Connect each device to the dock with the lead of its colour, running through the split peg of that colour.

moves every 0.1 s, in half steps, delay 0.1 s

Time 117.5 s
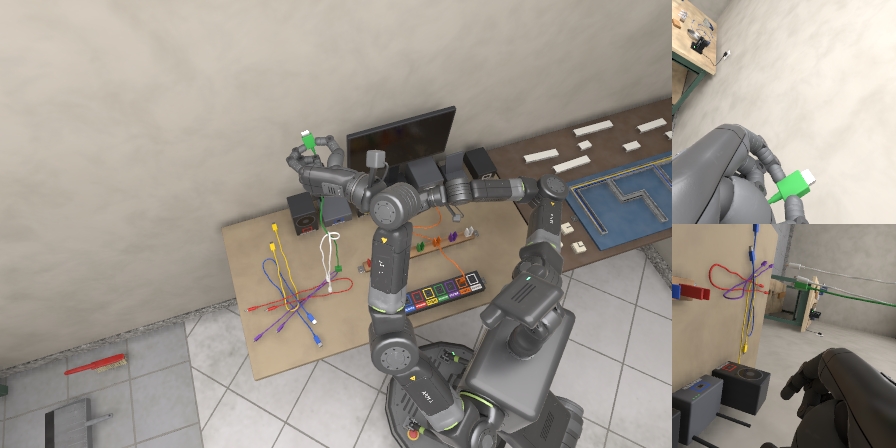C561 R535805435438553558431500427029t515517624i515578626m506543574r490540566l479539560e655794435 L482667387472514595596493529008t524470607i518439609m507455563r490457556l478458551e522724303

hold
Lt499484492i503515491
hold
hold
hold
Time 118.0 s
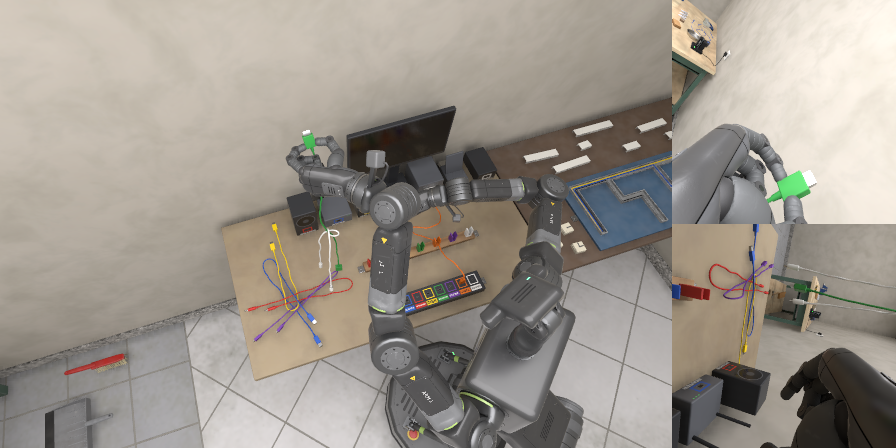C561 R535805435438553558431500427029t515517624i515578626m506543574r490540566l479539560e655794435 L482667387472514595596493529008t523470607i520439609m507455563r490457556l478458551e522724303

hold
Lt500484492i501516490
hold
hold
hold
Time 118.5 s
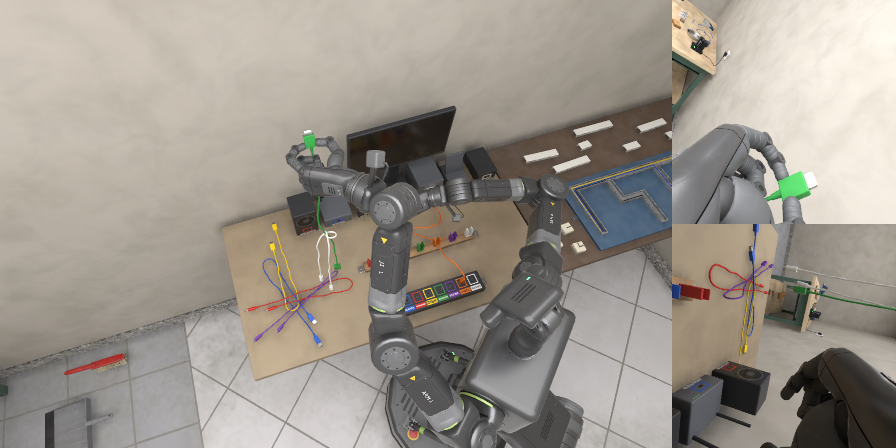C561 R535805435438553558431500427029t515517624i515578626m506543574r490540566l479539560e655794435 L482667387472514595596493529008t521470607i521439609m507455563r490457556l478458551e522724303

hold
hold
hold
hold
hold
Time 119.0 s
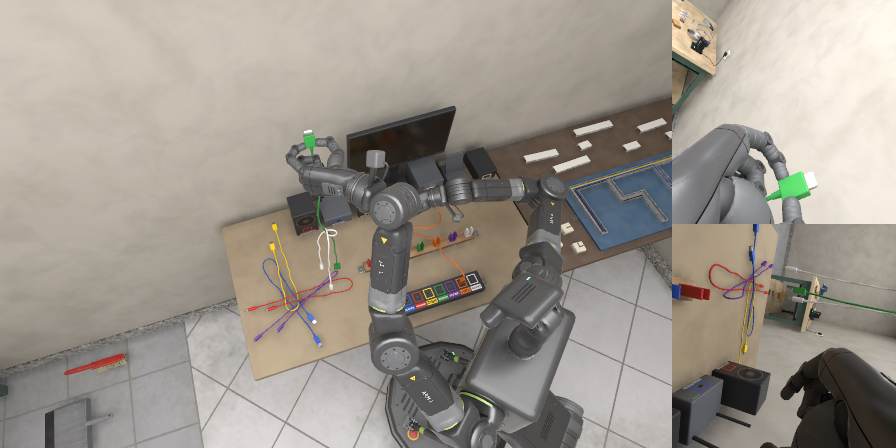C561 R535805435438553558431500427029t515517624i515578626m506543574r490540566l479539560e655794435 L482667387472514595596493529008t521470607i522439609m507455563r490457556l478458551e522724303

hold
hold
hold
hold
hold
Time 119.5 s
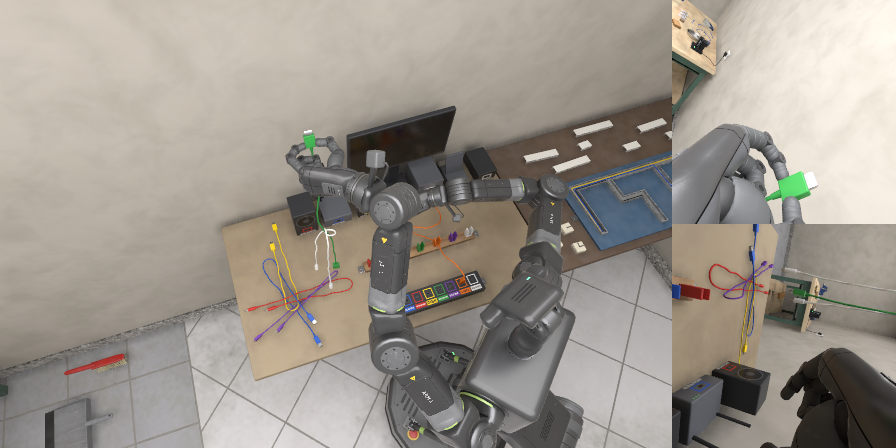C561 R535805435438553558431500427029t515517624i515578626m506543574r490540566l479539560e655794435 L482667387472514595596493529008t521470607i522439609m507455563r490457556l478458551e522724303

hold
hold
hold
hold
hold
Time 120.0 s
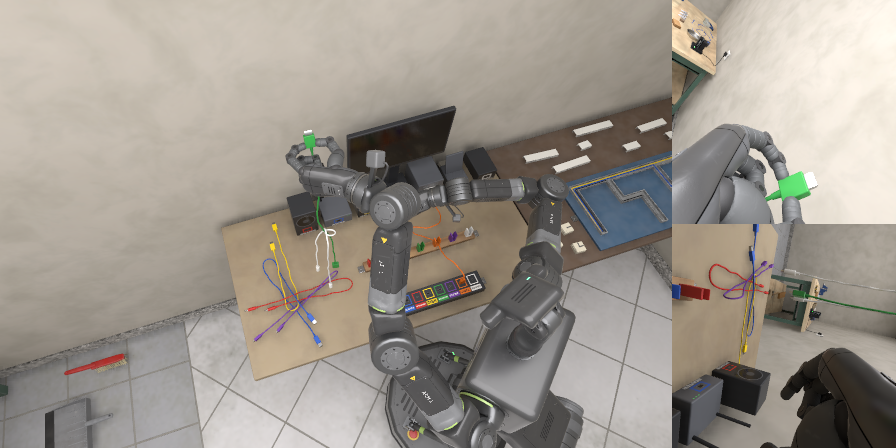C561 R535805435438553558431500427029t515517624i515578626m506543574r490540566l479539560e655794435 L482667387472514595596493529008t521470607i522439609m507455563r490457556l478458551e522724303

hold
hold
hold
hold
hold
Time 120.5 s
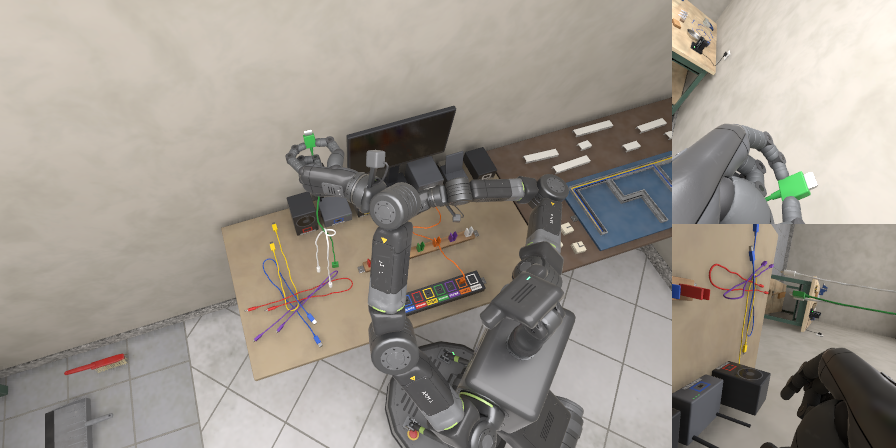C561 R535805435438553558431500427029t515517624i515578626m506543574r490540566l479539560e655794435 L482667387472514595596493529008t521470607i522439609m507455563r490457556l478458551e522724303

hold
hold
hold
R496490472502504500500t500504500i500496500
R490480445502510500500t500505500i500495500
R484472419502514502500t500505500i500494500 Li500517489
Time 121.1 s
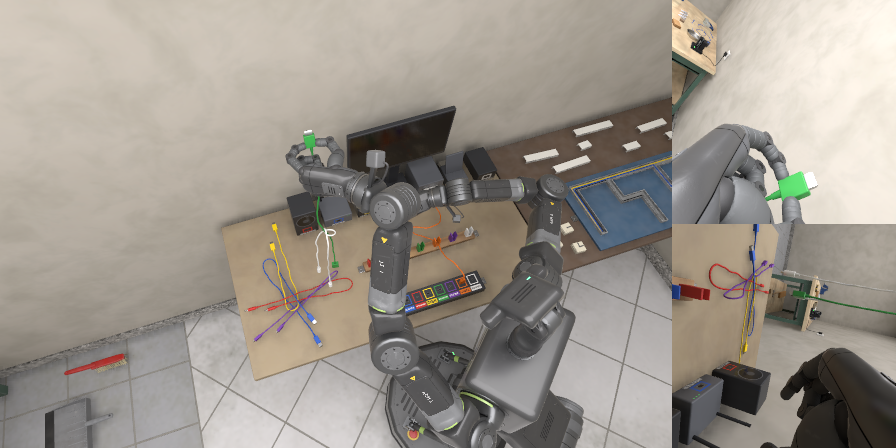C561 R535805433439553559431500428028t515517624i515577626m506543574r490540566l479539560e653796435 L482667387472514595596493529008t521470607i522439609m507455563r490457556l478458551e522724303

R480466402502518502500t500504500i500494500
R480460390502522502500t500499500i500498500
R480458390502522502500t501507499i501492498m500500499r500500499l500500499 Li503515491
R477458388502522502500t500501500i500499500m500500501r500501500
R474458389502522502500t500504500i500494499m500501500
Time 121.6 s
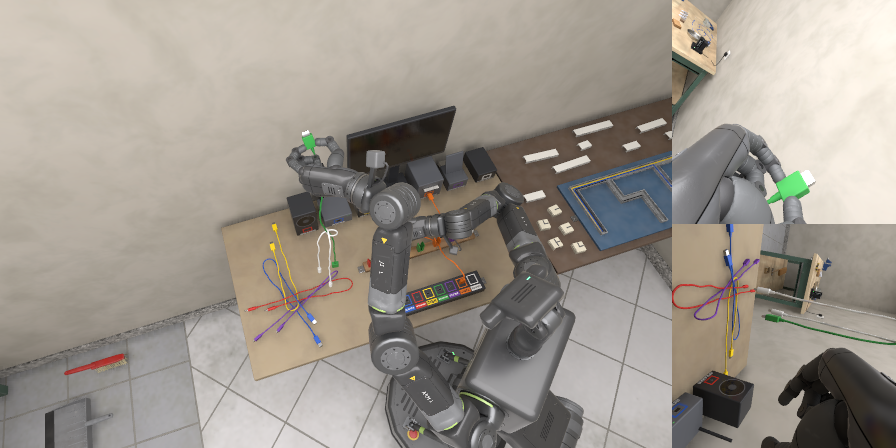C561 R530796409449551569420500440019t515522624i515569625m506543574r490540566l479539560e620808437 L482668387472514595595493529008t522470607i518439609m507455563r490457556l478458551e522724303

R464458393504524501500t501512497i501487497m500500498r500500498l500500498
R451456400504524499500t500500501i500502500m500500501r500499500l500500501e332420433
R439454407504522501500t500497501i499506501m500500501r500500501e367388435
R427452420504522501500e403368439
R415452431502520502500e427366436
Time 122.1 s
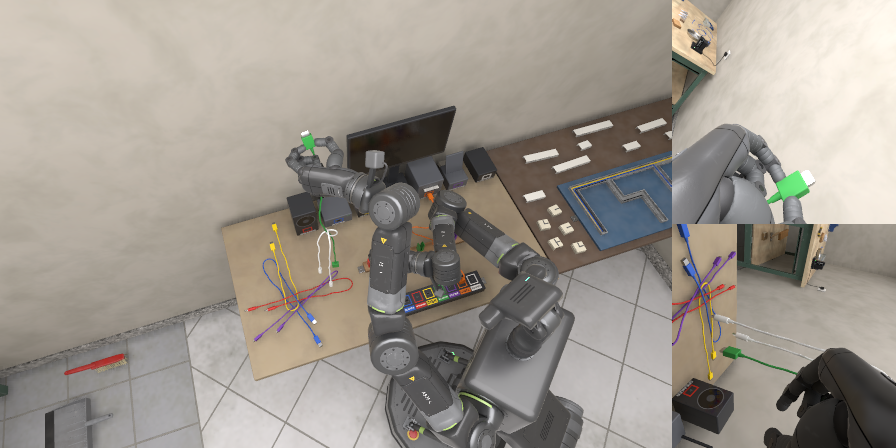C561 R519785383464548580409501458012t515528624i516566625m506543574r490540566l478539559e574792422 L481668387472514595595493529008t522470607i518439609m507455563r490457556l478458551e522724304

R408452443500518502500e446378430
R407456451500516502500e463392432
R409456457502516502500e469398425 Lt499484491i503516491
R427466467500512502500e482424436
R447474475498508502500e490450453
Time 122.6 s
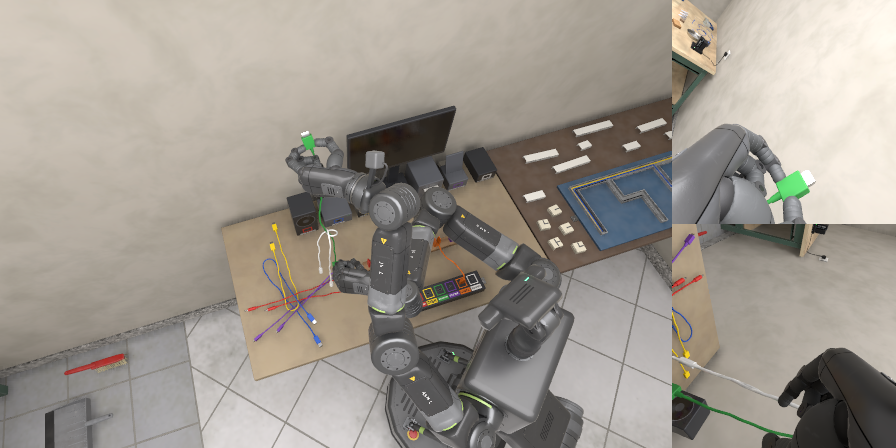C561 R495773368479545587403501476016t515525624i515569625m506544574r490541566l478539560e559760403 L482668387472514595596493529008t522470607i519439609m507455563r490457556l478458551e522724304

R473486488e494476473 Li500517489
R491494498
hold
Li503516490
hold
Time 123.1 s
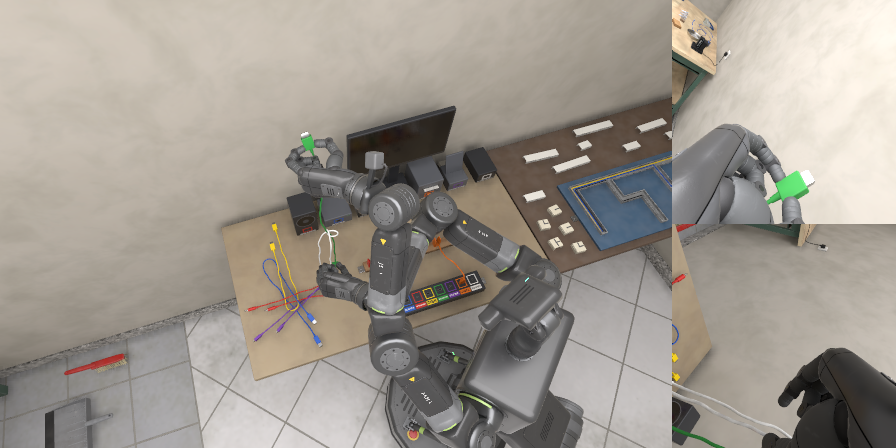C561 R488770365482545587402500480016t515525624i515569625m506544574r490541566l478539560e557753396 L481668387472514595596493529008t521470607i518439609m507455563r490457556l478458551e522724304

hold
hold
hold
hold
hold
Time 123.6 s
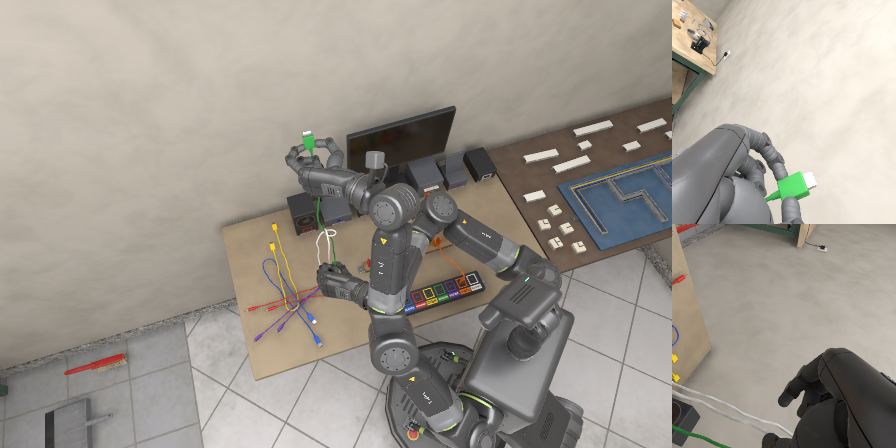C561 R488770365482545587402500480016t515525624i515569625m506544574r490541566l478539560e557754396 L482667387472514595596493529008t521470607i521439609m507455563r490457556l478458551e522724304

hold
hold
hold
hold
R500498516
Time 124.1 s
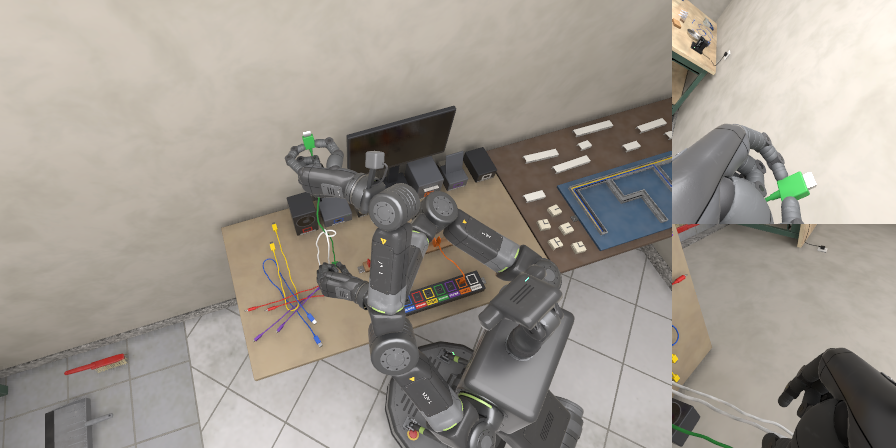C561 R488770365482545587402500480016t515525624i515569625m506544574r490541566l478539560e557754396 L481667387472514595595493529008t521470607i521439609m507455563r490457556l478458551e522724304

R495498532
R494498540
R496498536
R498498521
hold
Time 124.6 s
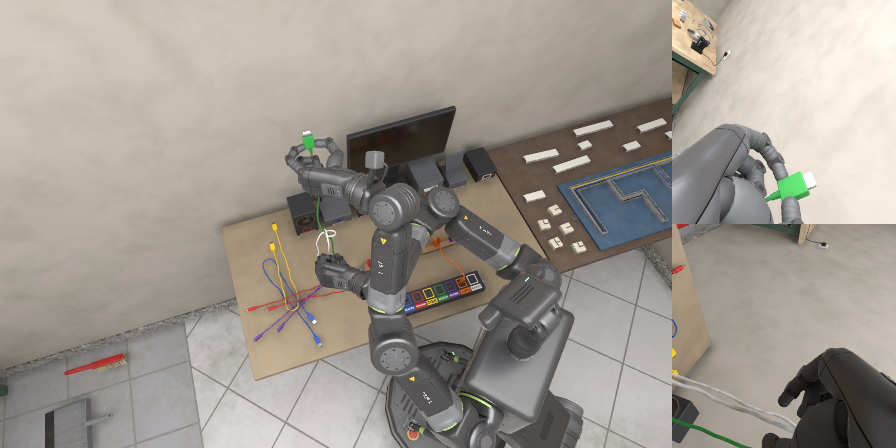C561 R486770373482546587402500480016t515525624i515569625m506544574r490541566l478539560e560755401 L481668387472514595596493529008t520470607i521439609m507455563r490457556l478458551e522724304

R502496500
hold
hold
hold
hold
R504498499
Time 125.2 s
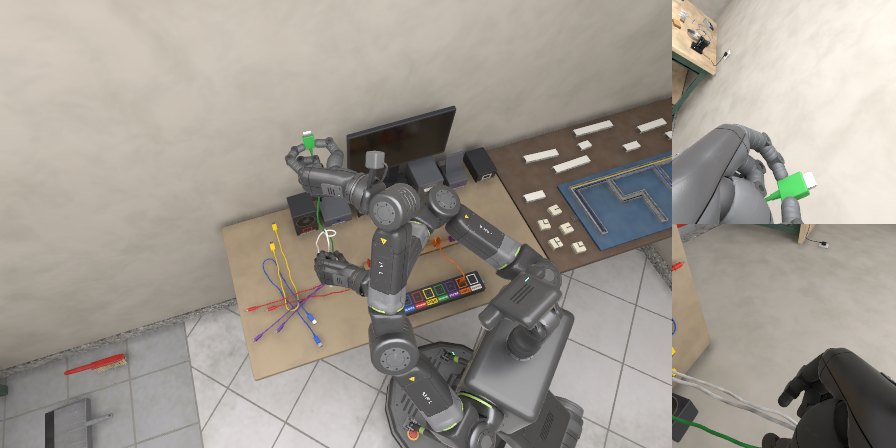C561 R486770374482545587402500480016t515525624i515569625m506544574r490541566l478539560e560755402 L482667387472514595596493529008t520470607i521439609m507455563r490457556l478458551e522724304

hold
hold
R502498500
Lt501485492i501517489
Rt500506500i500496500 Lt501486493i501516490
Li501515491
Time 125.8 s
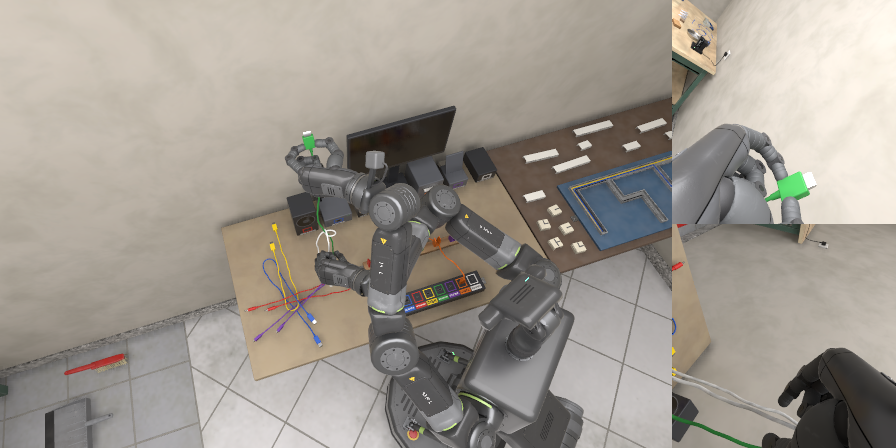C561 R486770374482545587402500480016t515525624i515569625m506544574r490541566l478539560e560755402 L482667387472514595596493529008t520470607i520439609m507455563r490457556l478458551e522724304

R502498500t500506500i500496500 Lt499487494i503514492
Rt500505500i500495500 Lt499488494i503513492
Rt500504500
Rt500504500i501495500
Rt500505500i501495500
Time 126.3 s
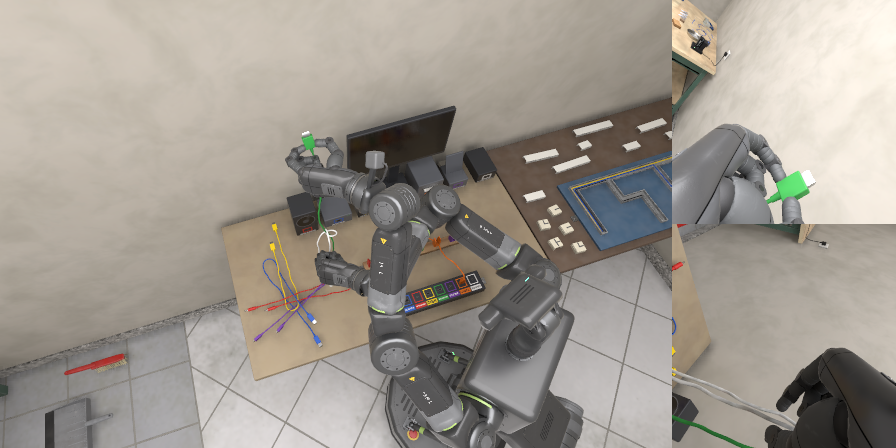C561 R486770374482545587402500480005t515533625i515562625m506544574r490541566l478539560e560755402 L482667387472514595596493529008t521470607i519439609m507455563r490457556l478458551e522724304

Rt500505500i501495500
Rt499505500i500495500
Rt499505500i500495500
Rt500505500i500495500
Rt500507499i501494499 Lt499489494
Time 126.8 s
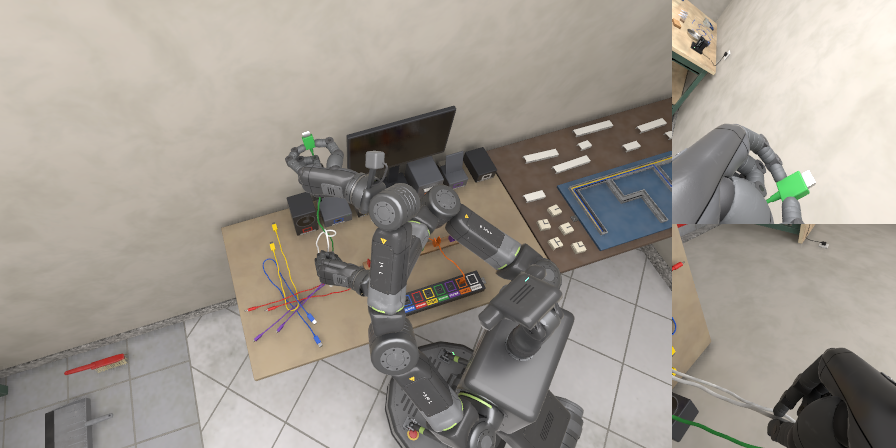C561 R486770374482545587402500480000t515539625i516556626m506544574r490541566l478539560e560755402 L482667387472514595596493529008t521470607i519439609m507455563r490457556l478458551e522724304

Rt500507499i501493498
Ri501496499
Rt501511496i502489496m500500499r500500499l501500499
Rt501518493i503481493m500500497r500500497l501500497
Rt502523490i504475490
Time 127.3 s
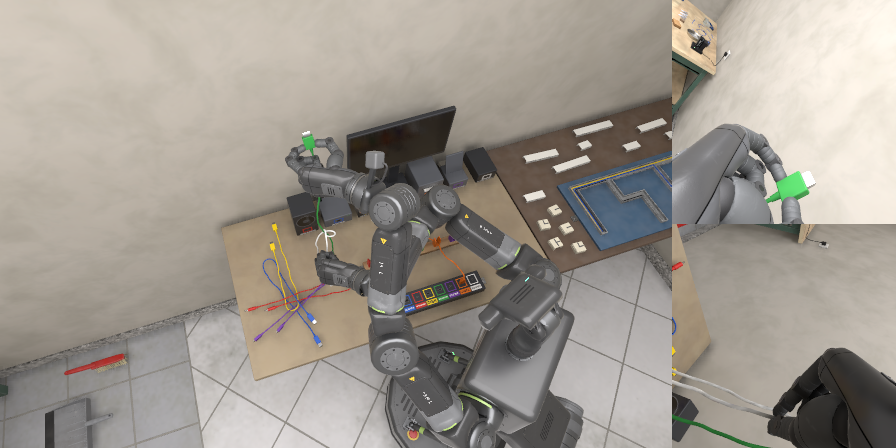C561 R486770374482545587402500480000t515540626i516556627m506544574r490541566l478539560e560755402 L482667387472514595596493529008t520470607i519439609m507455563r490457556l478458551e522724304

Rm500500497r500500497l501500497
Rm500500497r500500497l501500497
Rt502525490m500500497r500500497
Rm500500497r500500497l500500498
Rm500500497r500500497l500500498
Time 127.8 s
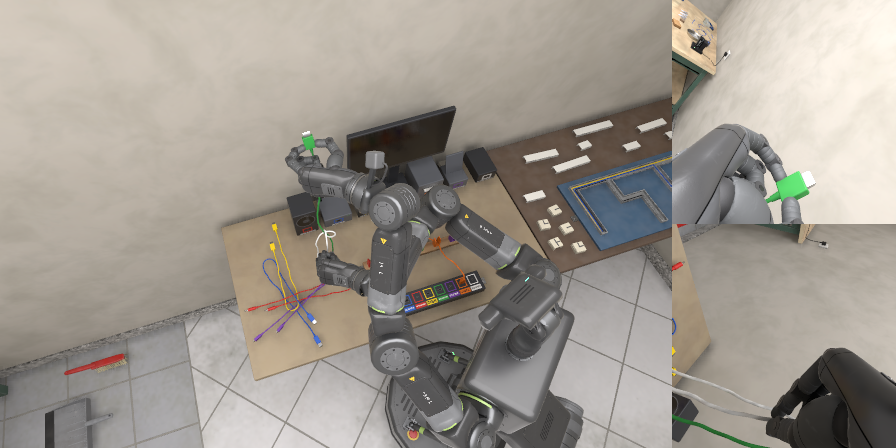C561 R486770374482545587402500480000t516539626i517553626m506544569r490540561l479539555e560755402 L482668387472514595595493529008t520470607i519439609m507455563r490457556l478458551e522724304

Rm500500497l500500498
Rm500500497r500501497l500501498
Rm500500497
Rl500501499
Rm500501498r499501499l500501499
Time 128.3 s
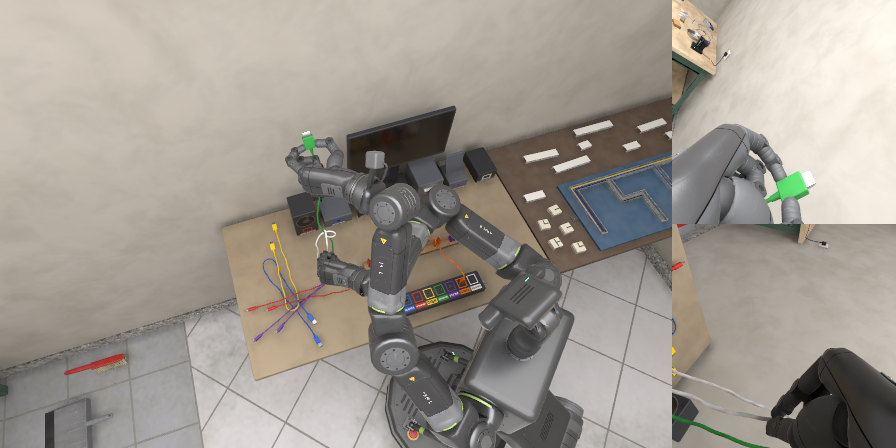C561 R486770374482545587402500480000t516539626i517553626m506544565r490541557l479540552e560755402 L482667387472514595596493529008t520470607i519439609m507455563r490457556l478458551e522724304

hold
R504512499r500501499l500501499 L504498499
R504536501r500502499 L506498499
R507558503 L506498501e501498494
R507568503 L506498501t498489495e500494492
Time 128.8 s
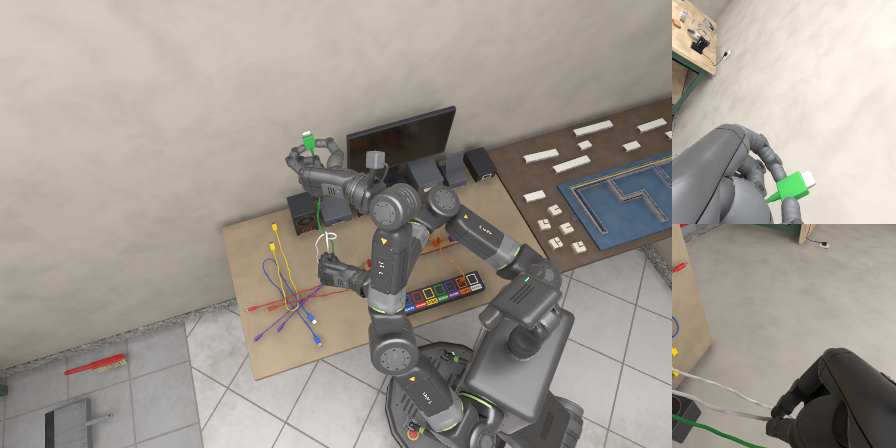C561 R487773374482545587402500480000t516539626i517553626m506545563r490542556l478542551e560757403 L482667387472514595596493529008t520470607i519439609m507455563r490457556l478458551e522724304

R506572501 L508496500e502496491
R508572498 L510498500e503496493
R510570500 L510498500e503496495
R511568504 L513496501e505494497
R513566505 L517496502e507494496
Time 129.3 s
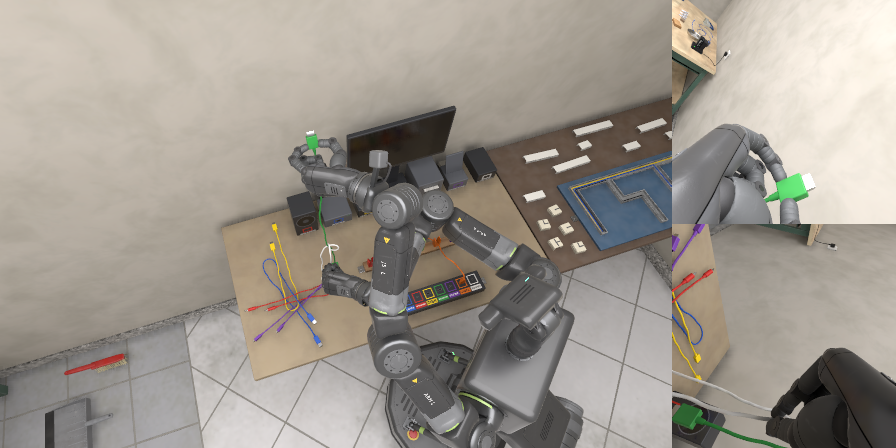C561 R488792374482545587402500480000t516539626i517553626m506545563r490543556l478542551e559767405 L483668387472514595595493529008t518470607i519439609m507455563r490457556l478458551e522722302

R518562506 L519496504e508494498
R520560506 L519496504e508494498
R520558506 L521496504e510492500
R522556505 L524496505e512492499
R522554507 L524494505e515492501
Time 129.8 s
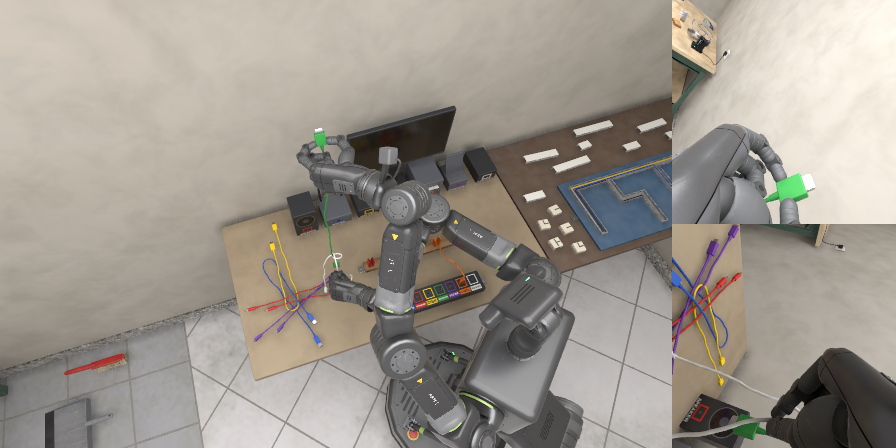C561 R492810376482545587402500479000t516539626i517553626m506545563r490543556l478542551e560776408 L487667389472514595595493529008t518470607i519439609m507455563r490457556l478458551e524721301

R522554507 L524494505e515492501
R522554507 L524496505e514492499
R524556507 L526496505e514492499
R522554507 L524496505e515492501
R522554507 L524496505e515492503
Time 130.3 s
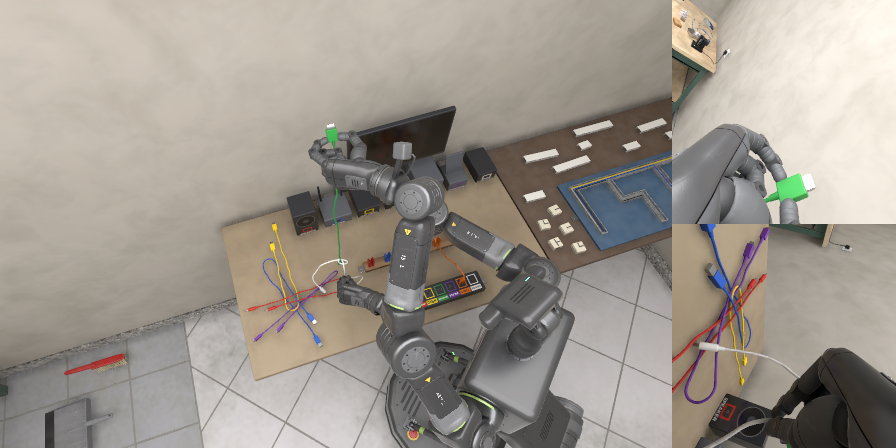C561 R498825378482545587402500480000t516539626i517553626m506545563r490543556l478542551e562784411 L493666390472514595595493529008t518470607i519439609m507455563r490457556l478458551e528718301

R522554507 L524494505e515492501
R524556507 L524496505e515492501
R522554507 L524496505e517492502
R522554507 L524494505e519494502
R520550506 L523494503e517494502
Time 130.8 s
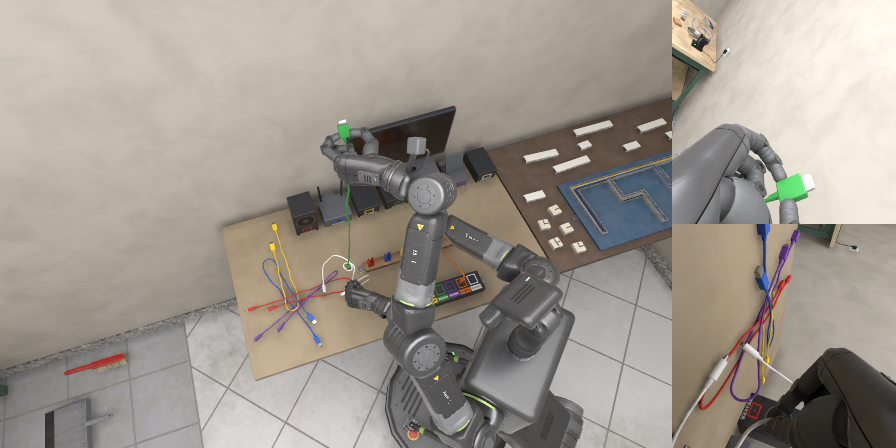C561 R503840380482545587402500480000t516539626i517553626m506545563r490543556l478542551e564792412 L499666392472514595595493529008t518470607i519439609m507455563r490457556l478458551e532716301

R515538505 L516496500e512494499
R509516502 Lt501489494i501513493
L502498498
L502498498
R500498498
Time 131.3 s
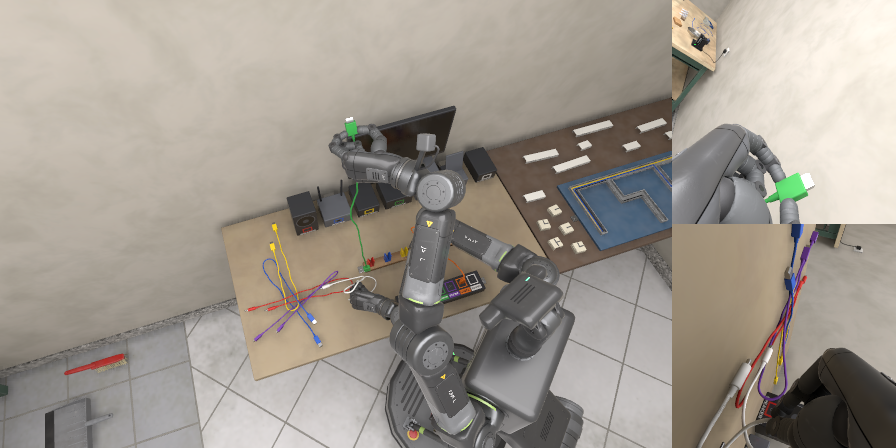C561 R507848382482545587402500479000t516539626i517553626m506545563r490543556l478542551e566797413 L502666393472514595595493529008t519470607i518439609m507455563r490457556l478458551e535715301

hold
hold
hold
hold
hold
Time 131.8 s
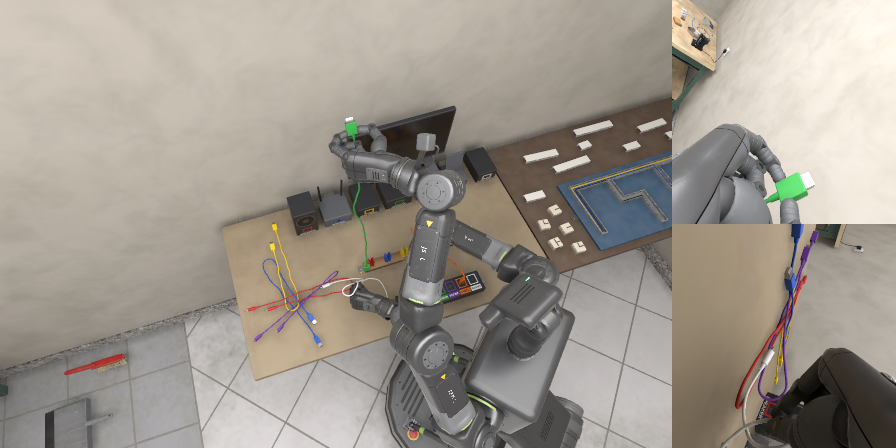C561 R506848382482545587402500480000t516539626i517553626m506545563r490543556l478542551e566797413 L502666394472514595595493529008t519470607i518439609m507455563r490457556l478458551e535715302

hold
hold
hold
hold
hold
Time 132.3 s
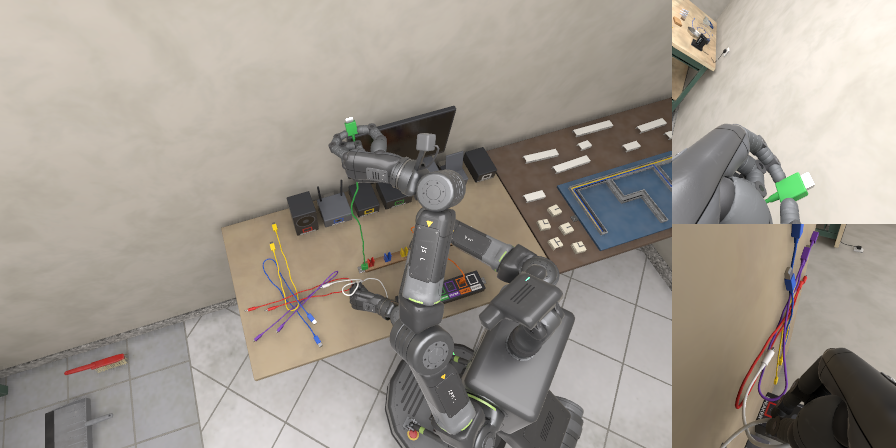C561 R506848382482545587402500480000t516539626i517553626m506545563r490543556l478542551e566797413 L502666394472514595596493529008t519470607i518439609m507455563r490457556l478458551e535715302

hold
hold
hold
hold
hold
